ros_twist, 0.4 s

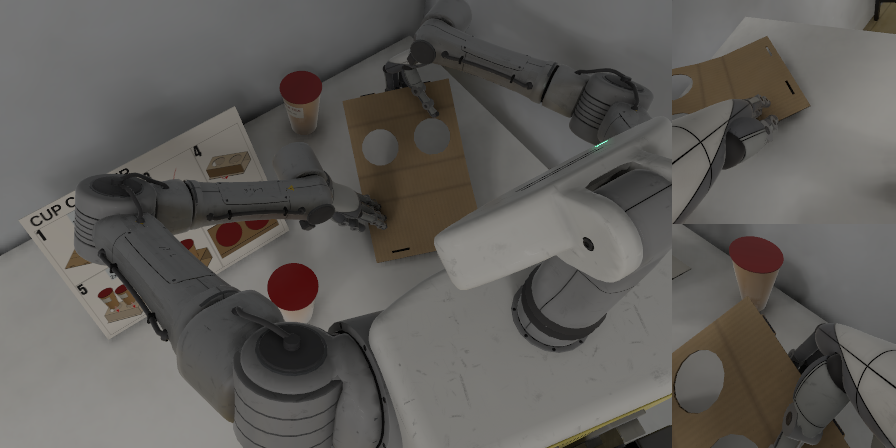R 704 -197 111, -40 6 -91, 86 37 -35, 54, tips 6 -31 123, 21 37 114, 5 39 111, -11 37 107. L 503 45 49, 3 26 -97, 11 96 26, 39, tips 30 -104 101, 29 -155 105, 5 -164 113, -19 -156 105. Base. Camera -51 238 1162, 45 -16 -88, -36 -93 -1

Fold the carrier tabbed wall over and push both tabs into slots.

right_twist: {linear: {x: 0.000, y: 0.000, z: 0.000}, angular: {x: 0.00, y: 0.00, z: 0.00}}
right_gripper: {position: 0.053}
right_thumb: {thumb_x: 0.000, thumb_y: 0.000, thumb_z: 0.000}
right_index: {index_x: 0.000, index_y: -0.003, index_z: -0.008}
right_middle: {middle_x: 0.000, middle_y: 0.000, middle_z: 0.000}
right_ring: {ring_x: 0.000, ring_y: 0.000, ring_z: 0.000}
left_twist: {linear: {x: 0.020, y: 0.009, z: -0.067}, angular: {x: 0.00, y: 0.00, z: 0.00}}
left_gripper: {position: 0.038}
left_thumb: {thumb_x: 0.000, thumb_y: 0.000, thumb_z: 0.000}
left_index: {index_x: 0.000, index_y: 0.000, index_z: 0.000}
left_middle: {middle_x: 0.000, middle_y: 0.001, middle_z: 0.002}
left_ring: {ring_x: 0.000, ring_y: 0.000, ring_z: 0.000}
cmd_vel: {linear: {x: 0.000, y: 0.000}, angular: {z: 0.000}}
